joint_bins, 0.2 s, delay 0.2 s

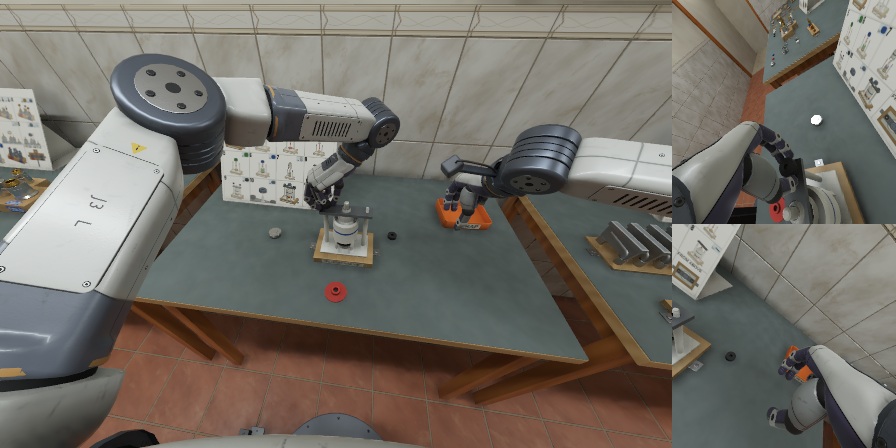R joints 122 60 -116 121 70 -68 70, 528 -248 192, 0 0 -100, 100 -7 0, 49, tips 15 15 124, 24 79 125, 6 79 125, -10 40 66, -22 39 59. L joints 112 -1 -119 64 109 -110 158, 572 57 179, 0 0 -100, 22 -98 0, 22, tips 15 -26 125, 25 -63 126, 6 -64 126, -10 -42 56, -22 -42 51. Torso joints 607. Base. Head 3 45. Camera 132 4 541, 71 4 -70, 6 -100 0

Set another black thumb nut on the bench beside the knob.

127 128 128 127 128 129 128 130 128 128 128 128 128 128 128 128 128 128 128 128 128 128 128 136 147 132 172 90 159 77 99 128 127 128 127 126 128 128 126 128 128 128 133 128 130 132 128 128 128 128 128 128
